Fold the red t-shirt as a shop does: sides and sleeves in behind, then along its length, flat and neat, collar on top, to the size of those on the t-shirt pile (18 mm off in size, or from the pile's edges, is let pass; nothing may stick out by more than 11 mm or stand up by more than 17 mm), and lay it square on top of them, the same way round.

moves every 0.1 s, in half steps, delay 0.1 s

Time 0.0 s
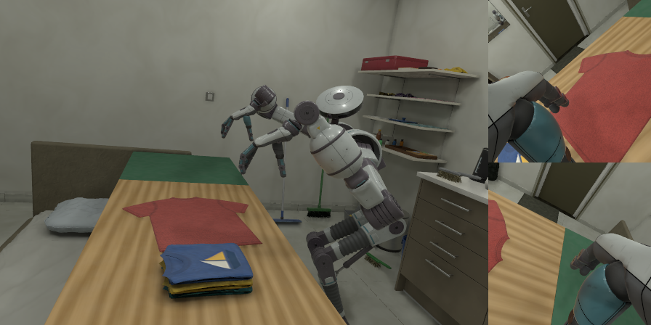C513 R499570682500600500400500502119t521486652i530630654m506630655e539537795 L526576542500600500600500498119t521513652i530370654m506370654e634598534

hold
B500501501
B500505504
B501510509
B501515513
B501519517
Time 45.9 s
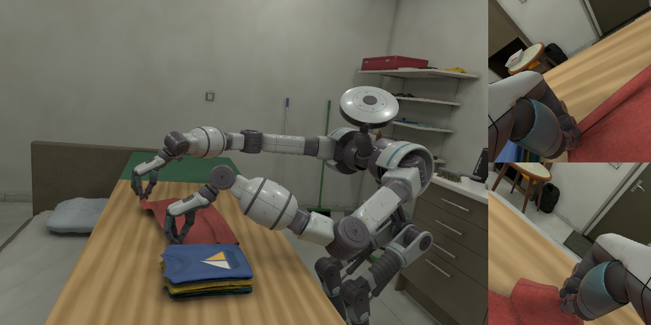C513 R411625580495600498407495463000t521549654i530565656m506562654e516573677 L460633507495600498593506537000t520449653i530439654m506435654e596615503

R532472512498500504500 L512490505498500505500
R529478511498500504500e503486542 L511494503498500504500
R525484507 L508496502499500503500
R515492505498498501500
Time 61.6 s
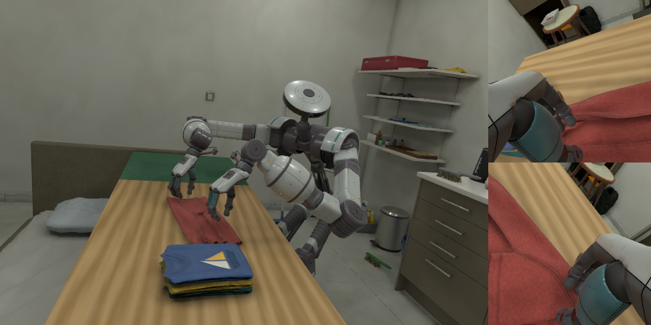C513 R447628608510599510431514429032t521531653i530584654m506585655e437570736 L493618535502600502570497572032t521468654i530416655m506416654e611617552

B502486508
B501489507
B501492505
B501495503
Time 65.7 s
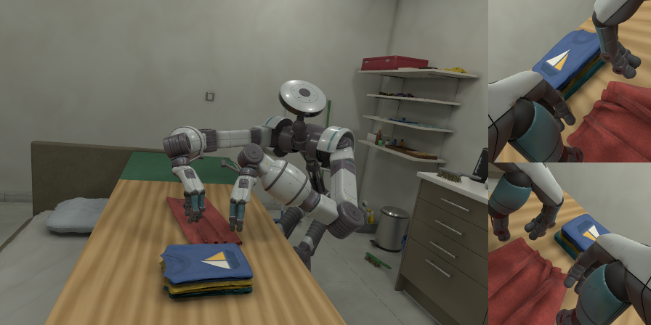C513 R468620527500600501555501416036t521529653i530586654m506586655e461576658 L507625530500600501503499600037t521471653i530414655m506414654e611621558

R522522458 L501512493500494500500e502500499
R517532465498500501500 L502512495498494501500e502500499
R514534472 L500510496498494501500e500498500
R507524484
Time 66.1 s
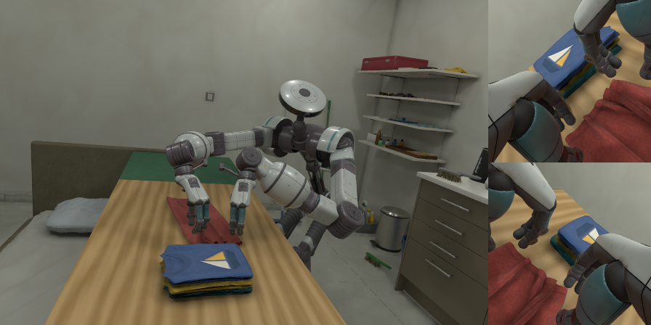C513 R473625518500600501555500417036t521530653i530586654m506587655e471577648 L507627529500600500499500600037t521471653i530414655m506414654e611621558

R503508494
hold
hold
hold
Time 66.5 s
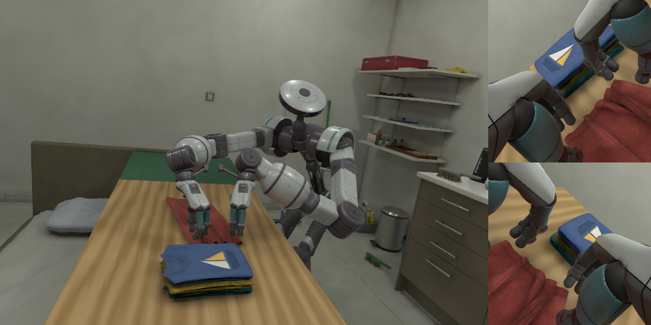C513 R474628516500600500555500417036t521529653i530586654m506587655e474579646 L507628528500600500497500600037t521471653i530414655m506414654e611621558

hold
R498506501 L498508501
R499514503 L498514501
R500522504 L499520503
R500524504 L499524503
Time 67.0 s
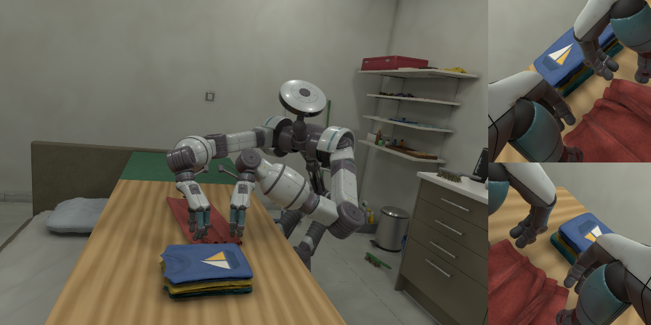C513 R474629516500600500555500417036t521529653i530586654m506587655e474579646 L507629529500600500497500600037t521471653i530414655m506414654e611621558

R500524504499500498500 L499526503
R502524503 L499524503
R500522504 L499520503
R499518503498500501500 L499518503497500499500
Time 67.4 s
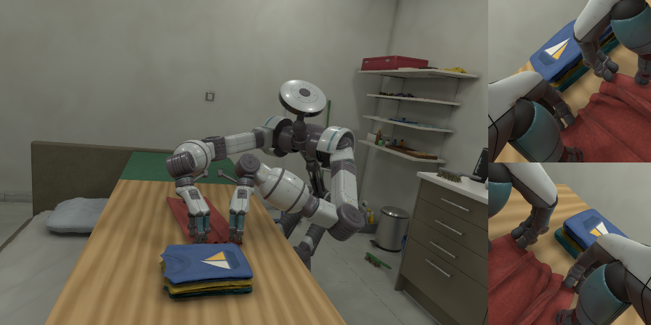C513 R475634517501600500555500417036t521529653i530586654m506587655e473583647 L507634529500600500497500600037t521471653i530414655m506414654e612624559

hold
L498506501500500500500
Lt501500500
hold
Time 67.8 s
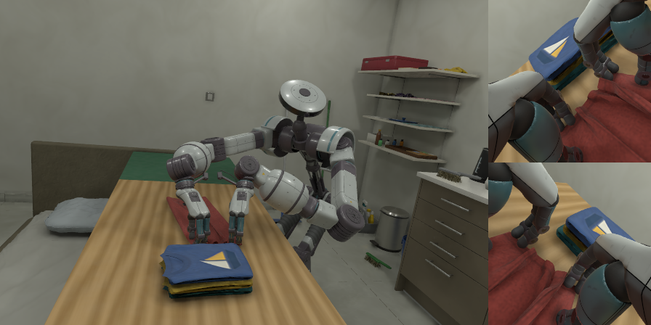C513 R475636517500600499555499417036t521530653i530586654m506587655e472584648 L507636529500600499497501600036t521470653i530413655m506414654e613625560

R500504500
Li500501500
hold
Rt501500500
Rt501502500i500499500m500498500 L500506500t501499500i500502500m500501501
R498506501t500505500i500496500m500495500 Lt501495500i500506500m500504500
R498508501m500495500 L499506503m500505500
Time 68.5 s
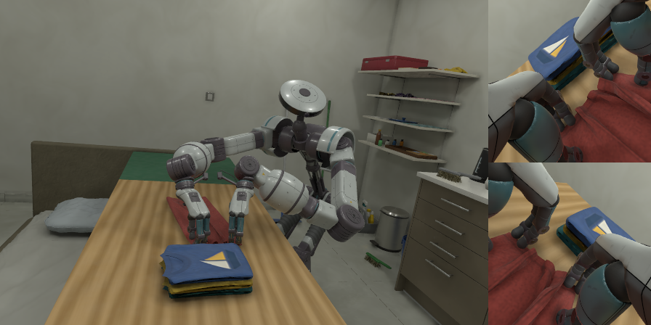C513 R474636517500600499555499417035t521531653i530586654m506585655e472584648 L507636529500600499497501600035t521470653i530415655m506415655e613625560

R498508504t500504500i500495500m500495500 L498508505t500496500i500506500m500505500
R496508505t500504500i500495500m500495500 L499508507t500496500i500506500m500505500
R494508506t500504500i500495500m500494500 L499506507i500506500m500505500
R494508506t500504500i500495500m500494500 L499506507t500497500i500507499m500505500
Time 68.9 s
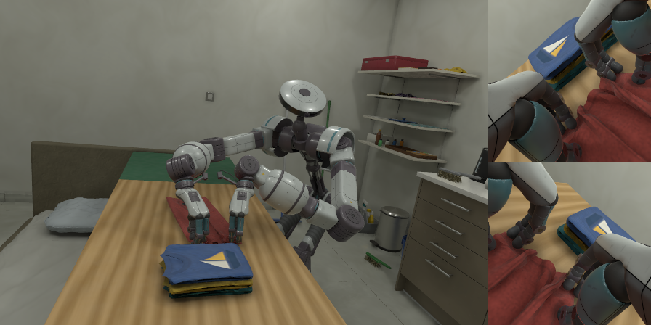C513 R474636518500600499555499417023t521536653i530581655m506578655e471584649 L507636531500600499497501600022t521464653i530422655m506421654e613625560

R494508506t500504500i500495500m500494500 L498508505t500497500i500507499m500505500
R494508506t500504500i500494500m500494500e493496504 L499506507t500497500i500506500m500505500
R494508506t500504500i500494500m500494500 L498506508t500497500i500505500m500505500
R494508506503500501500t500504500i500494499m500494499 L498506508t500497500i500505500m500505500
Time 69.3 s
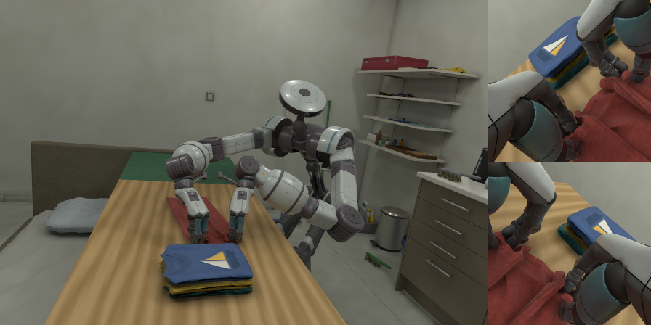C513 R473636519501600499555499417012t521541653i530576655m506571655e469584650 L507636532500600499497501600011t522460653i530429655m506428654e613625560

R496508505t500504500i500493499m500494499 L498508505t499496500i500506499m500505500
R496508505t500504500i500494500m500495500 L498508505t499496500i500506500m500505500
Rt500505500i500495500m500495500 Lt499496500i500506499m500505500
Rt500505500i500494500m500496500 Lt499495500i500507499m500506500
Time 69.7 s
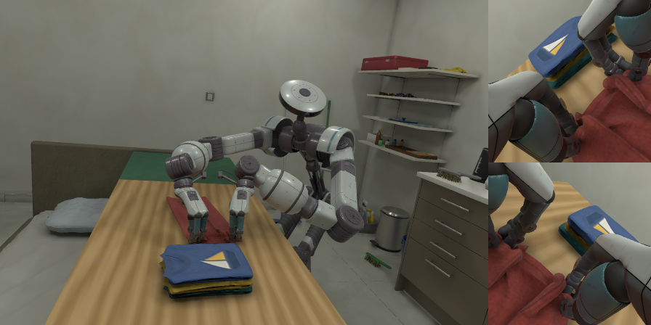C513 R473636520500600499555499417002t521545653i530570655m506564655e468584651 L507636533499600499497501600003t522457653i530433656m505433655e612626560

Rt500506500i500498500 Lt500494500i500503499m500506500
Rt500507499i500498499 Lt500492497i500508497m501503498
Rt501515495i500488496m500494497 Lt502477492i499517493m501508495
Rt503527489i499479492m501490495 Lt503466485i498526489m501512493
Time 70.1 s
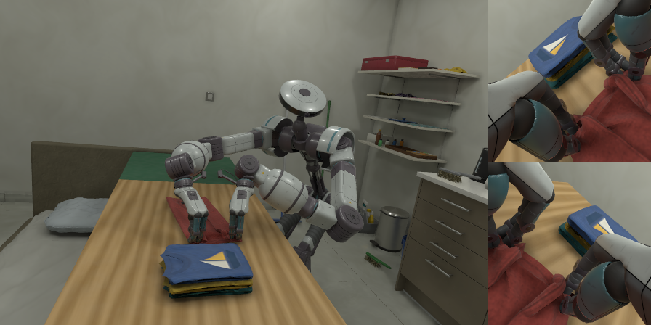C513 R473636520500600499555499417000t521547654i530569656m506563655e468584651 L507636533500600499497501600000t522456654i530435655m506436655e612626560

Rt505537483i499472488m501487493 Lt504462484i498527488m501513494
Rt505535484
hold
Lt505462483
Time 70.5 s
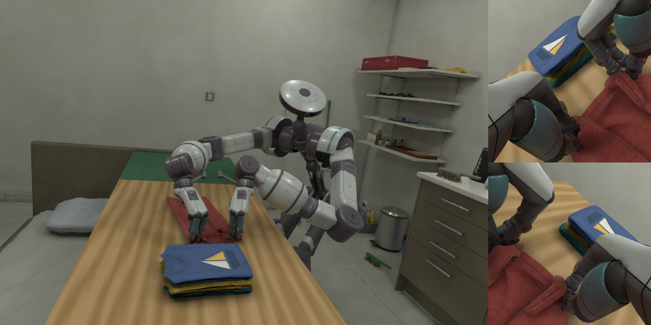C513 R473636521500600500555499417000t520550653i529567656m505555652e468584651 L506636533500600499497501600000t521455654i531438655m506439654e612626560

L499506498
R496496500500500500500 L498494501e500490496
R494482501497500499500 L498480504497500499500e499472487
R491466505496500498500 L495464507e501446474
R491452512496500498500 L495454515496500500500e504424466
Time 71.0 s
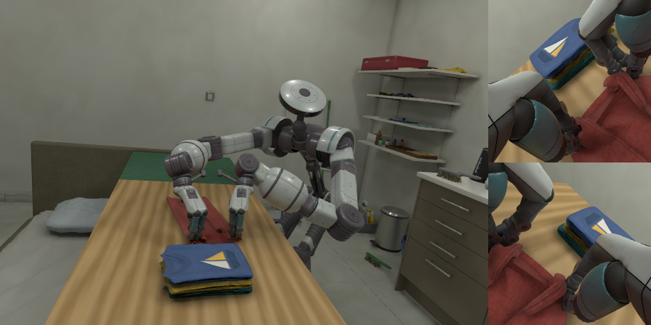C513 R472634521501600499555498417000t520550653i529567656m505555652e467583652 L506634534500600498497502600000t521455654i531438655m506439654e612623559

R488442516496500498500 L492444518493500499500e503408464
R487442521494500497500 L491442524e497402467
R484442528495500496500 L487440530496500500500e492396470
R479440535495500496500 L484440537496500500500e488392475
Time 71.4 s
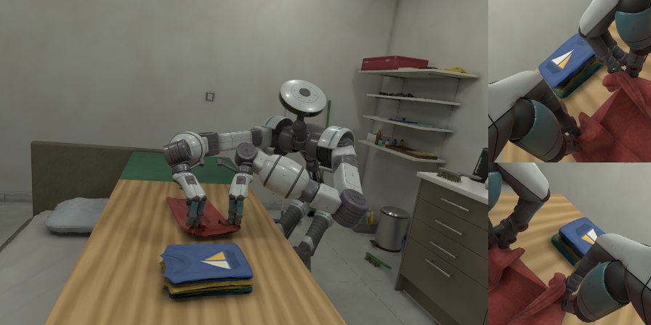C513 R470623524503600495555494417000t520550653i529567656m505555652e463580656 L504622537500600494497506600000t521455654i531438655m506439654e612606552

R479438540495500496500 L483440542495500498500e480390481
R479444544495500496500 L482444545495500498500e477394488
R479452549495500496500 L481452548496500500500e472404495
R479458549495500496500 L481458548e470412501
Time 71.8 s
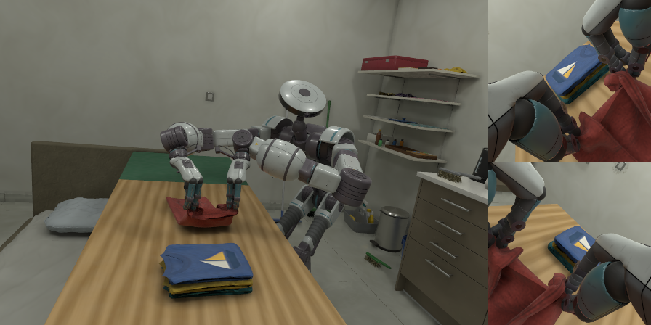C513 R465611532505600492555490417000t520550653i529567656m505555652e455576665 L501611546500599489497511599000t521455654i531438655m506439654e609584548

R478464547 L481464548497500499500e468422504
R482472545498498497500 L483470547e472430507
R484478541 L484478541497500499500e474444508
R488482535499500498500 L488482535e479454507
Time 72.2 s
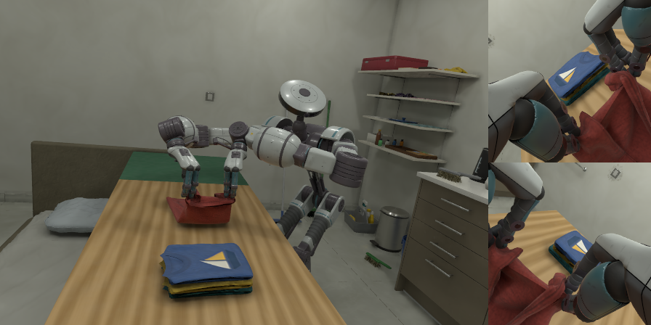C513 R461604542507599489555487418000t520550653i529567656m505555652e448575676 L497604555500599487497513599000t521455654i531438655m506439654e603568549

R493492520499500498500 L491492521
L497496506
R500502500
hold
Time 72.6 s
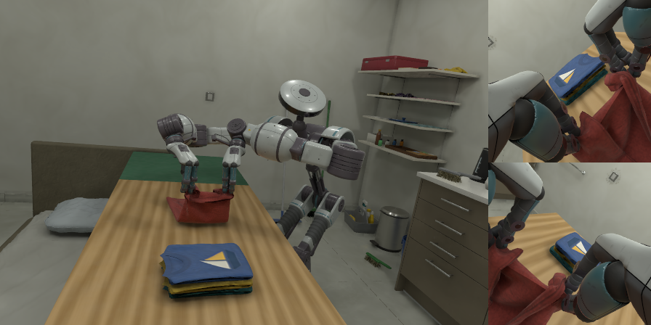C513 R460602545508599488555486418000t520550653i529567656m505555652e445575681 L495602559501599486497514599000t521455654i531438655m506439654e600562550

hold
hold
L499498503
hold
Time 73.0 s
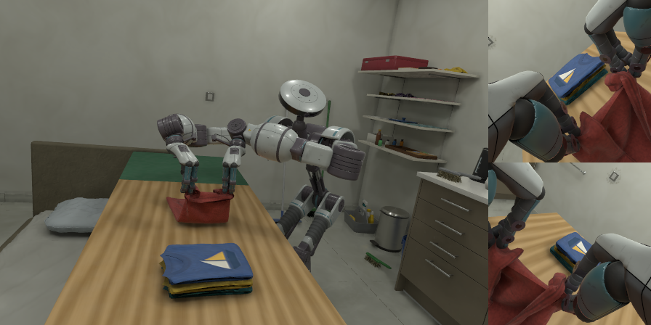C513 R460602546508599489555486418000t520550653i529567656m505555652e445575681 L495602559500599486497514599000t521455654i531438655m506439654e600562550

hold
L500498500
hold
hold
hold
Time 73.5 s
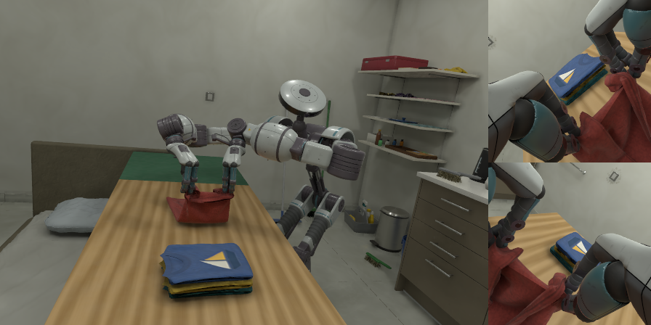C513 R460602545508599489555486418000t520550653i529567656m505555652e445575681 L495602559500599486497514599000t521455654i531438655m506439654e599562550

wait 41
R495492515 L495494515e493476504
R487486530497500499500 L488488532497500499500e478458510
R480482546 L481482548496500500500e465452515
R474486556496500498500e475504553 L479484556496500500500e460450518
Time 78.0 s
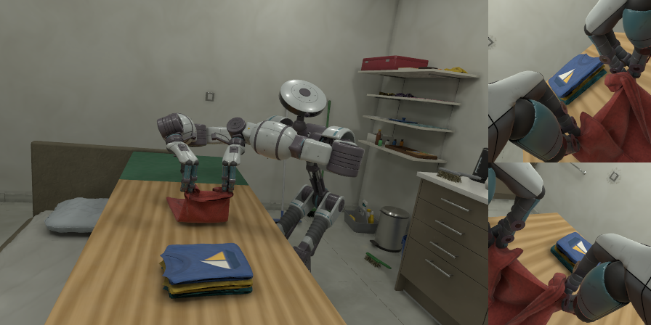C513 R459601548508599488555486418000t520550653i529567656m505555652e444575683 L494601562500599486497514599000t521455654i531438655m506439654e598558551

R474488559495500496500e475506560 L476486559496500500500e454446524
R474486563e475504569 L476488562496500500500e449442527
R473500570497500495500e476516571 L474500572495500498500e442450535
R468502573495500496500e477518577 L471502574495500498500e438448540
